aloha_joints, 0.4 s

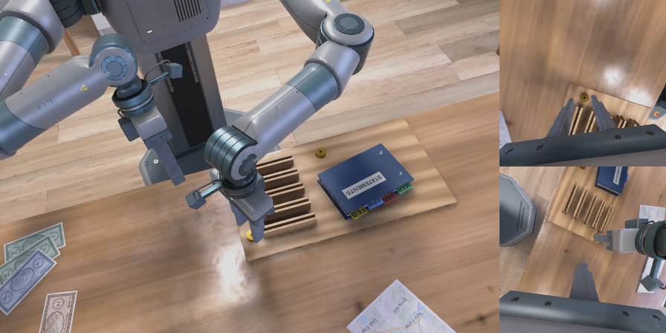R joints 87 39 -72 127 79 -100 -10, 548 -148 183, 31 6 -95, 95 7 32, 0. L joints 83 6 -83 75 -99 94 -6, 655 -52 63, 0 1 -100, -96 -27 -1, 42. Torso joints 587. Base. Camera 1074 -149 868, -57 16 -81, 41 90 -11
[1.453, 0.099, -1.456, 1.311, -1.720, 1.641, -0.099, 0.33, 1.513, 0.689, -1.252, 2.223, 1.382, -1.737, -0.178, 0.00, 0.587, 0.000, 0.000, 0.000]

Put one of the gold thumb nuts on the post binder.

[1.454, 0.100, -1.458, 1.310, -1.710, 1.639, -0.200, 0.33, 1.513, 0.689, -1.252, 2.223, 1.382, -1.737, -0.178, 0.00, 0.587, 0.000, 0.000, 0.000]
